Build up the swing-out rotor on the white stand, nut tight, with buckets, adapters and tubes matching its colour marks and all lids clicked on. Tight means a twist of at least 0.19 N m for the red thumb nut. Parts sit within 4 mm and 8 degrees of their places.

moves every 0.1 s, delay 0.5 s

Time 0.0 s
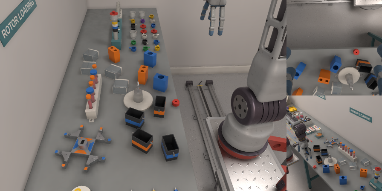C543 R577608477500600500505500400126t518426647i518574647m482574647r482426647e594523386

hold
B500498502
B500491507
B500482514
B500473521
B499465528
B498457535
B497450540
B495444544
B492440548
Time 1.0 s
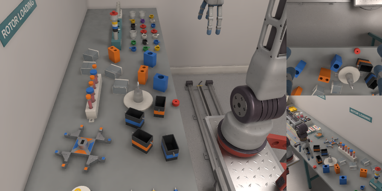C543 R574608479500600500507500400126t518426647i518574647m482574647r482426647e594523388

B490436551
B487433553
B484432554
B481433555
B478436554
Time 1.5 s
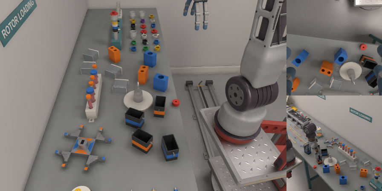C543 R560608491501600500522500402126t518426647i518574647m482574647r482426647e592523402

B477439551
B477443548
B476449545
B477455541
B479462535
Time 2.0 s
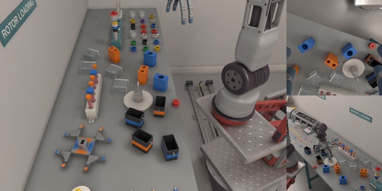C543 R544608504500600500541500409126t518426647i518574647m482574647r482426647e593523424

B481469529
B485476523
B490484516
B494492509
hold
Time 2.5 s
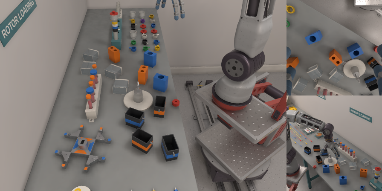C543 R534608513500600501556500417126t518426647i518574647m482574647r482426647e596523443

hold
hold
hold
hold
R499505491500498500500t500503500i500497500m500497500r500503500
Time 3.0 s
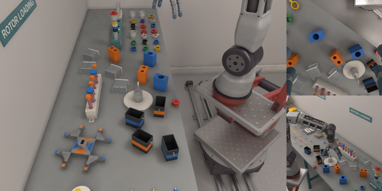C543 R532608516500600500561500421126t518426647i518574647m482574647r482426647e598523451

R498512481500495500500t500506500i500494500m500494500r500506500
R497520467500492500500t500509500i500491500m500491500r500509500
R496526457500489500500t500510500i500490500m500490500r500510500
R496529451500488500500t500509500i500490500m500490500r500510500
R496531451500487500500t500507500i500490500m500490500r500510500
R496531450499487500500t500505500i500489500m500489500r500511500
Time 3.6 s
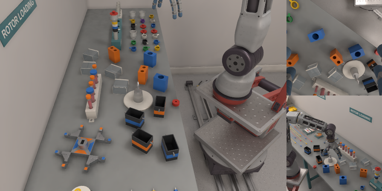C543 R532609515500600500562500422126t518427647i518573647m482573647r482427647e599523451

R495531450499487500500t500505500i500489500m500489500r500511500
R495530450499487501500t500506500i500489500m500489500r500511500
R496530450499487501500t500508500i500489500m500489500r500511500
R496531450499488500500t500508500i500496500m500496500r500504500
R495531450499488500500t500508500i500496500m500496500r500504500
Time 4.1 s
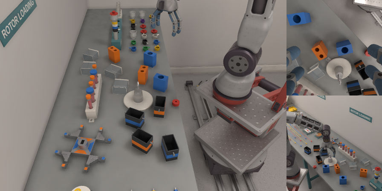C543 R530623492501600501576500435099t518442647i518557647m482557647r482443647e603522445

R495530452499488500500t500509500i500497500m500497500r500503500
R496529454499488501500i500484498m500484498r500516498
R496530457499489501500t500499500i500499500m500499500r500501500
R496529460499490500500t500500499i500502500m500502500r500498500
R496529465499491500500t500502499i500505500m500505500r500495500
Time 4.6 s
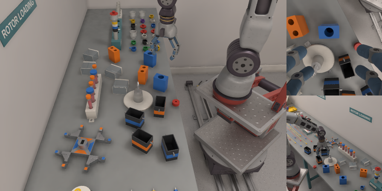C543 R527640465500600501590500456074t518452647i518542647m482542647r482458647e602522444

R496529472499493500500t500502500i500503500m500503500r500497500
R497526483499496500500
R499522492i500501500m500501500r500499500
R500512498500499501500
hold
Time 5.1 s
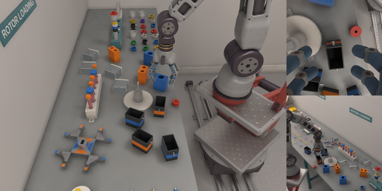C543 R525656440500600501597500476062t518459647i518536647m482536647r482464647e589524442

R500500500
hold
hold
hold
R498506499
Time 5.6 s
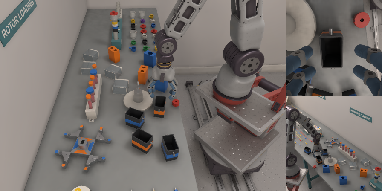C543 R524668431500600500599500484062t518461647i518539647m482539647r482461647e576527439

R496513498t500502500i500498500m500498500r500502500
R496519497t500505500i500495500m500495500r500505500
R497520498t500505500
R499519499i500496500m500496500r500504500
R500515500t500508498i500488498m500488498r500512498
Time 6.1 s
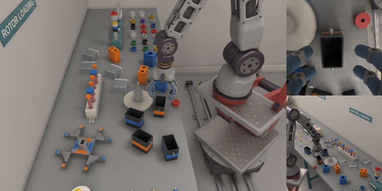C543 R524669431500600500599500484062t518461647i518539647m482539647r482461647e576527439

R500509500t500502500i500497500m500497500r500503500
Rt500499500i500502500m500502500r500498500
Rt500497501
Rt500501500i500499500m500501500r500499500
Rt500505500i500496500
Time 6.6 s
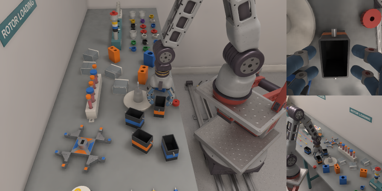C543 R522678430500600500599500484052t518466647i518534647m482534647r482466647e566530437

hold
Rt500501500i500495500
Rt500505499i500492499m500492499r500508499
Rt500512497i500483496m500483496r500517496
Rt500518494i500476492m500477493r500523493
Rt500517495m500479494r500521494
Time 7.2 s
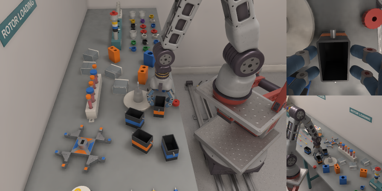C543 R522680430500600500599500484047t518469647i518531646m482533646r482467646e563532437

hold
hold
R501491498
R502482493500499500500
R505480477500494500500
R509482461500490500500
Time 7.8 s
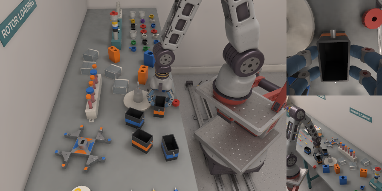C543 R522680430500600500599500484042t518471646i518529646m482529646r482471646e563532437

R511487454500488500500
R511494456499488499500
R508505469499491499500
R504512485
R501510495
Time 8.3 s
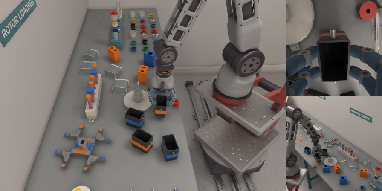C543 R524673423500600500599500489042t518471646i518529646m482529646r482471646e570529435

hold
hold
hold
R500504500
R500508500500499500500
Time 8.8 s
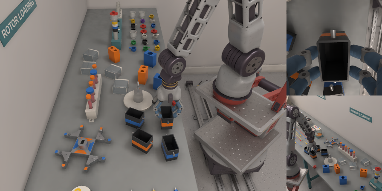C543 R528674407500600500600500504042t518471646i518529646m482529646r482471646e572529428

R500508500
R500506500
R500505500
R500504500
R500504500
R500504500
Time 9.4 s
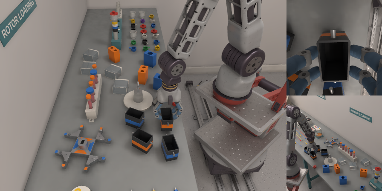C543 R528676407500600500600500505042t518471646i518529646m482529646r482471646e570530426

hold
hold
hold
R500500500t500512497i500482495m500484496r500515496
Rt500504499i500494499m500495499r500505499
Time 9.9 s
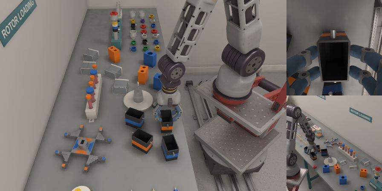C543 R528679407500600500600500505042t518471646i518529646m482529646r482471646e567532425

Rt500499500i500501500m500501500r500499500
hold
Rt500499500
Ri500501500m500501500r500499500
Rt500497500i500502500m500503500r500497500
Rt500496500i500504500m500504500r500495500
Ri500504500r500497500
hold
R500498500t500498500i500502500r500498500
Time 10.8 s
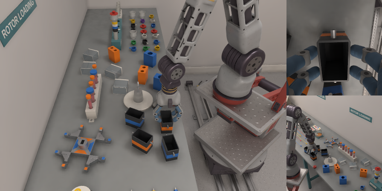C543 R528680407500600500600500505047t518468646i518531647m482532646r482469646e566532425

R500490500t500495500i500505500m500505501r500495501
R500480501500502500500t500492500i500508500m500508501r500491501
R496468505500509500500t500490500i500510500m500511500r500489500
R490461511500517500500t500489500i500511500m500511500r500489500
R483466519500529500500t500490500i500511500m500510500r500490500
R478475525501539500500t500494500i500507500m500507500
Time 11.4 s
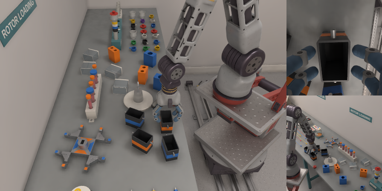C543 R528680407500600500600500505055t518464646i518535646m482535646r482465646e566532425

R474484528501543500500
R474490528500544500500
R475496528500544499500
R475497528501544499500
R474499528501544500500
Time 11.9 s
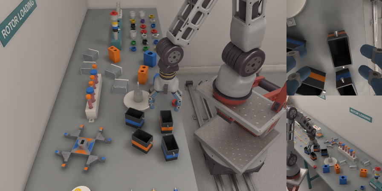C543 R524664412500600499598500479084t518450646i518549647m482549647r482451647e579526433

R475500528501544500500
R475500528501544500500
R475500528501543500500
R475500528501543501500
R475500529500544500500
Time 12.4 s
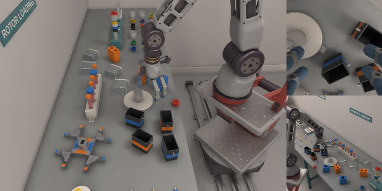C543 R510658427501600500551499414089t518447646i518552647m482553647r482447647e575527438

R475500529500544500500
R474501528501544500500
R475503528501544500500
R475506528500544500500
R475510528500544501500
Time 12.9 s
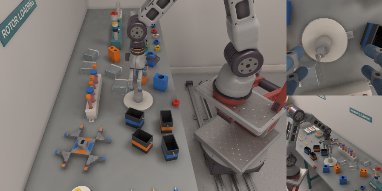C543 R496658443501600500472500404089t518447646i518553647m482553647r482447647e566530443

R476515527501542500500
R480522523501535500500
R485528517501526500500
R492527509500515501500
R497522503500505501500
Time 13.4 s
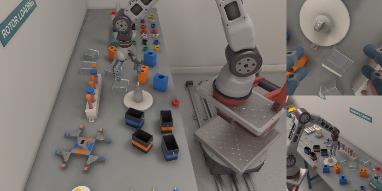C543 R483660458501600499410501456089t518447646i518553647m482553647r482447647e555536450

R500512500
hold
hold
hold
R500506500
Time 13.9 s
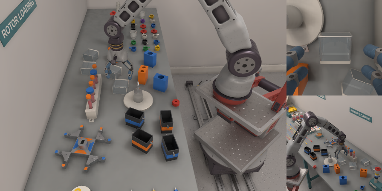C543 R473672469501600499401501512089t518447646i518553647m482553647r482447647e542545456

R499512500
R499516501501500500500
R500517501t500504500i500498500m500499500r500502500
R500521500t500506500i500495500m500495500r500505500
R500524500
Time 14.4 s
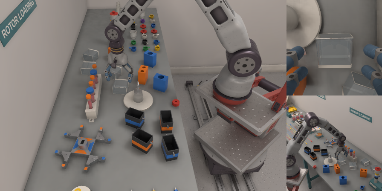C543 R473675469500600500401500512089t518447646i518553647m482553647r482447647e541546456

R500522500i500496500m500495500r500504500
R500515500t500507500i500486500m500487500r500514500
R500507500t500497500i500499500m500499500r500501500
R500502500t500499500i500502500m500502500r500498500
Rt500503500i500490499m500490499r500510499
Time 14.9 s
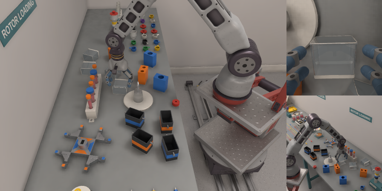C543 R473685469500600501401500512082t518452646i518550647m482550647r482450647e536550457

Rt500523498i500465493m500465493r500535493
Rt500536492i500448481m500447481r500553481
Rt500540488i500444476m500444476r500559475
Ri500445476
hold
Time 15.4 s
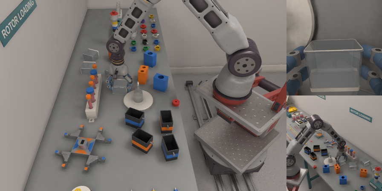C543 R473691469500600501401500512076t518453647i518545647m482545647r482455647e532554458

hold
R500490500
R500477500
R500464500
R500457500
R499453500
R495453499
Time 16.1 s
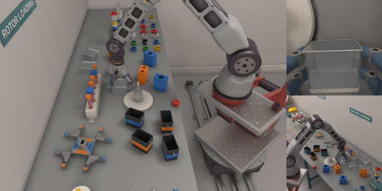C543 R473691469500600501401500512067t518457646i518540646m482541646r482458646e532554458

R484456498500499500500
R472462496500498500500
R459472494500497499500
R450482493500496500500
R444491492500495500500
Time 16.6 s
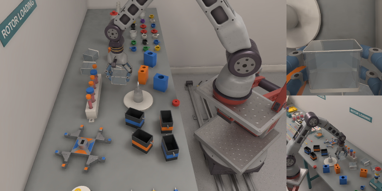C543 R473671469500600501401500512067t518457646i518540646m482541646r482458646e542545456

R443496492500495500500
R443503492500495500500
R446507492499495501500
R450513493499496501500
R456518494500496501500
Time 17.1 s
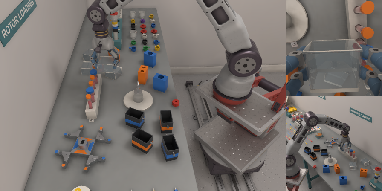C543 R456653467500600501400500508067t518457646i518540646m482541646r482458646e539547454

R466526495
R477531497500498501500
R487533499
R494534499
R498533499
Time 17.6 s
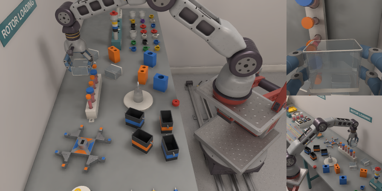C543 R427655463501600500400501499067t518457646i518540646m482541646r482458646e518570453

R500532500
R500528500
R500523500
R500513500
hold
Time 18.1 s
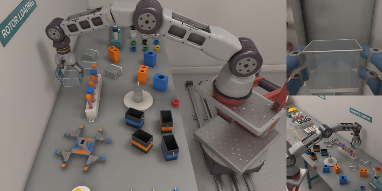C543 R416672461501600500400501495067t518457646i518540646m482541646r482458646e508590452

hold
hold
R500504500500501500500
R500509500500502500500
R500509500
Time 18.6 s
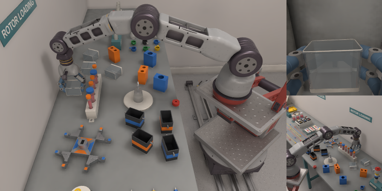C543 R416685461500600500400500495067t518457646i518540646m482541646r482458646e506595453

R500506500
R500505500
R500505500
R500504500
R500504500
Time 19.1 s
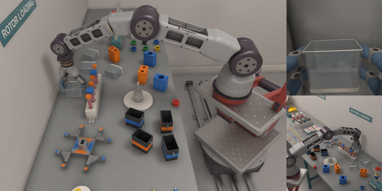C543 R416688461500600500400500497067t518457646i518540646m482541646r482458646e506596453

hold
R500501500
hold
hold
Rt500520497i500469493m500469493r500532493
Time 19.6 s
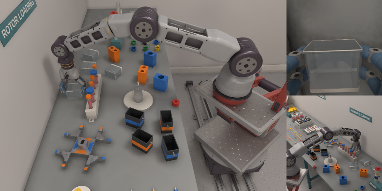C543 R416690461500600500400500497067t518457646i518540646m482541646r482458646e505597453

Rt500499500i500499500m500500501r500500501
Ri500501500
Rm500501500r500499500
Rt500501500
Rt500499500i500500501
Rt500496500i500504500m500504500r500496500
Rt500494500i500507500m500507500r500494500
Rt500496500i500506500r500495500
Rt500499500i500503500m500502500r500499500
R500495500t500499500i500503500m500502500r500498500
R500485500t500496500i500506500m500505500r500495500
R500472500t500494500i500506500m500506500r500494500
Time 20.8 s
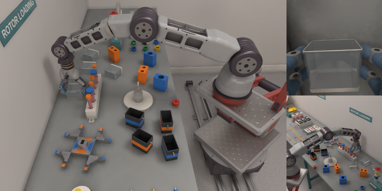C543 R416691461500600500400500497074t518453646i518544647m482544647r482454647e505598453

R500461500t500496500
R501455496500498500500
R504455488500494500500
R508461476500489500500
R512469464500483499500
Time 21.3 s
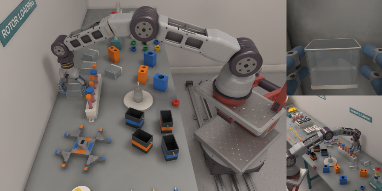C543 R416688461500600500400500497087t518448646i518551647m482551647r482449647e506596453

R515479455500478499500
R517487450500476500500
R518493447500475500500
R518497445500474500500
R518499444499473500500
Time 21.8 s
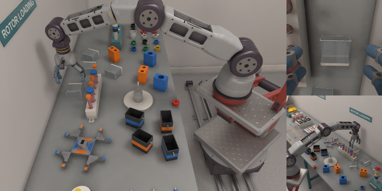C543 R417666456500600500401500488095t518444646i518555647m482555647r482445647e510584450

R518500444499473500500
R518501445500473499500
R518502445500473499500
R518505447500475500500
R517508451500477500500
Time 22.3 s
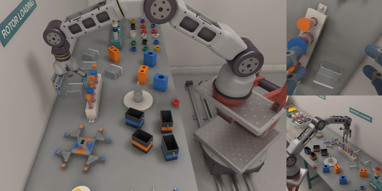C543 R426659429500600501416500446095t518444646i518555647m482555647r482444647e518571436

R514513456500478500500
R512519461499481500500
R510525469499485500500
R507531479500490500500
R504531488500495500500
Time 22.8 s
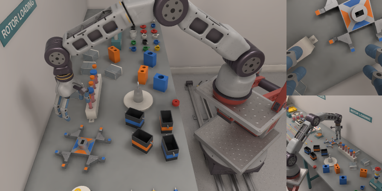C543 R436660399500600501452501412095t518444646i518555647m482555647r482444647e523566421

R502526496
R500517499
R500508500
R500502500
R500499500500499500500
